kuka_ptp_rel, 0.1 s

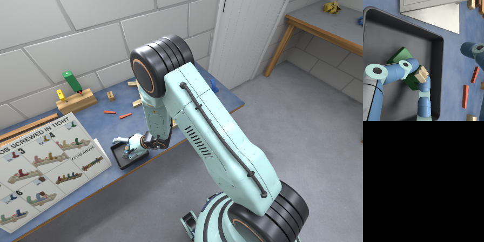R joints -11 47 123 142 47 -120, 468 223 44, 50 58 -65, 87 -31 38, 49, tips 0 -17 146, 54 31 147, -14 10 146. Torso joints 280. Base. Camera 34 173 760, 49 -30 -82, -51 -86 0

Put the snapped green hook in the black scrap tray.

GRIP(62.4)
SET_thumb({thumb_x 0.0, thumb_y -9.6, thumb_z -0.2})
SET_middle({middle_x -6.6, middle_y 4.9, middle_z 0.2})
